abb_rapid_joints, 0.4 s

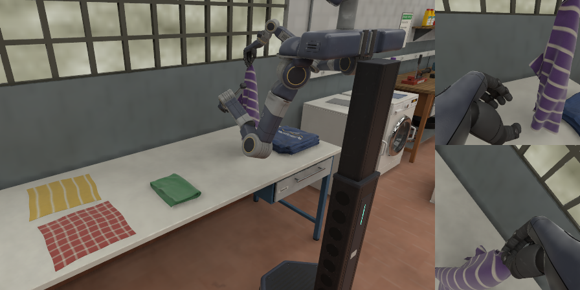R joints 21 86 -47 62 57 -87 7, 658 -133 1361, 0 0 -100, 93 37 0, 0, tips 15 48 121, 17 59 126, 3 55 124, -13 51 122, -28 54 109. L joints 52 24 -59 99 53 -53 13, 539 80 1161, 13 -68 -73, -97 8 -24, 40, tips 15 -20 124, 21 -74 125, 4 -75 125, -12 -75 122, -27 -78 109. Torso joints 809. Base. Camera -591 1082 1611, 72 -57 -40, -62 -79 0
T_ROB_R: MoveAbsJ [20.7,85.8,-47.4,61.8,56.7,-87.4,7.5], vmax, fine, tool0;
T_ROB_R: g_MoveTo 0.0;
T_ROB_R: Set_thumb [14.6,47.7,120.9];
T_ROB_R: Set_index [17.4,58.5,125.7];
T_ROB_R: Set_middle [3.1,54.7,123.6];
T_ROB_R: Set_ring [-12.7,51.1,121.6];
T_ROB_R: Set_little [-28.0,53.8,109.2];
T_ROB_L: MoveAbsJ [51.7,24.4,-59.4,99.0,53.4,-53.1,13.1], vmax, fine, tool0;
T_ROB_L: g_MoveTo 40.0;
T_ROB_L: Set_thumb [15.1,-19.7,124.3];
T_ROB_L: Set_index [21.0,-74.0,125.4];
T_ROB_L: Set_middle [4.1,-75.5,125.3];
T_ROB_L: Set_ring [-12.4,-75.0,121.6];
T_ROB_L: Set_little [-27.2,-77.6,109.2];
Set_torso [809.3];
Set_base [0.0,0.0,0.0];

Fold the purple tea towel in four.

T_ROB_R: MoveAbsJ [20.7,85.8,-47.4,61.9,56.8,-87.4,7.5], vmax, fine, tool0;
T_ROB_R: Set_thumb [19.0,70.9,107.7];
T_ROB_R: Set_index [19.7,38.4,117.3];
T_ROB_R: Set_middle [4.0,49.0,120.7];
T_ROB_R: Set_ring [-12.7,51.3,121.5];
T_ROB_L: MoveAbsJ [34.1,28.8,-54.5,86.7,45.5,-37.9,36.1], vmax, fine, tool0;
T_ROB_L: g_MoveTo 33.7;
T_ROB_L: Set_thumb [15.1,-22.9,124.3];
T_ROB_L: Set_index [20.9,-71.2,125.4];
T_ROB_L: Set_middle [4.1,-73.4,125.3];
T_ROB_L: Set_ring [-12.4,-73.6,121.6];
T_ROB_L: Set_little [-27.2,-74.7,109.2];
Set_base [0.1,-0.1,0.0];
